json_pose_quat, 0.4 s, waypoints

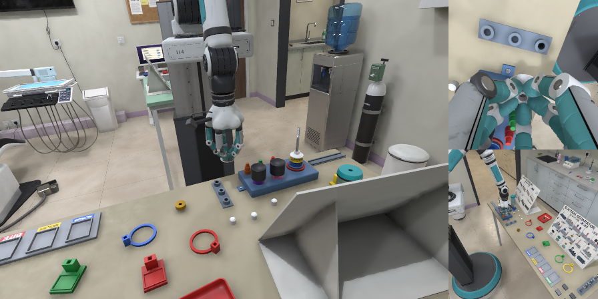R 480 61 984, 0 0 -100, -88 47 -1, 11, tips 0 -14 146, 13 -5 145, 7 10 145, -8 11 146, -13 -4 145. Base. Camera 1064 8 1319, -87 7 -48, 12 99 -7
{"arm": {"position": [0.480, 0.061, 0.984], "rotation": [0.001, -0.517, 0.856, -0.002], "gripper": 0.011, "thumb": [0.000, -0.014, 0.146], "index": [0.013, -0.005, 0.145], "middle": [0.007, 0.010, 0.145], "ring": [-0.008, 0.011, 0.146], "little": [-0.013, -0.004, 0.145]}, "base": [0.000, 0.000, 0.000]}

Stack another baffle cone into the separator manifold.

{"arm": {"position": [0.472, 0.163, 1.024], "rotation": [-0.001, -0.615, 0.789, 0.002], "gripper": 0.000, "thumb": [0.000, -0.005, 0.141], "index": [0.002, 0.000, 0.138], "middle": [0.002, 0.001, 0.139], "ring": [0.000, 0.000, 0.138], "little": [0.000, 0.000, 0.138]}}
